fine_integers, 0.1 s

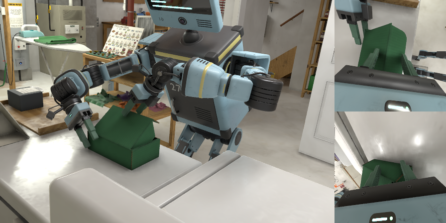R 625 -22 49, 0 71 -70, -1 -70 -71, 55. L 490 41 143, 11 -58 -81, -99 -1 -13, 60. Base. Camera 1234 807 517, -73 -60 -33, -65 76 7
62501,-2152,4946,-23499,93,87,5468,49037,4139,14257,18749,-19431,7351,6038,0,0,0

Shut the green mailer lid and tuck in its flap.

62477,-2132,4950,-23504,85,97,5468,49151,4072,14197,18845,-19420,7466,6025,-1,0,0
